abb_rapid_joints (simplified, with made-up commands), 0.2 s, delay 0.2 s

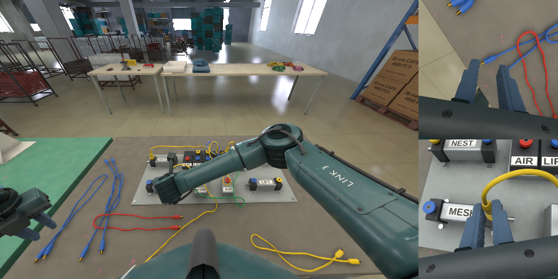R joints 82 -6 -114 90 -148 70 102, 466 138 104, 68 19 -70, 28 -96 1, 11. L joints 22 111 -50 125 93 -59 -108, 269 450 152, -1 0 -100, 77 -64 -1, 24. Torso joints 427. Base. Head -2 39. Camera 115 -3 586, 78 -2 -63, -3 -100 0
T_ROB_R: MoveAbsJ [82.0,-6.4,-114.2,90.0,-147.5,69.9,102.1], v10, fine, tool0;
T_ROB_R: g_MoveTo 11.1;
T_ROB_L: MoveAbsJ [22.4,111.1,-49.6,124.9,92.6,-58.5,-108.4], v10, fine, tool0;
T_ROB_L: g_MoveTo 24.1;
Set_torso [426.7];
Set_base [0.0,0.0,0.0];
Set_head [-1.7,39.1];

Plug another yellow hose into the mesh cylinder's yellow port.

T_ROB_R: MoveAbsJ [80.5,-6.5,-115.2,88.7,-149.0,69.1,102.6], v30, fine, tool0;
T_ROB_R: g_MoveTo 0.4;
Set_head [-1.6,39.1];
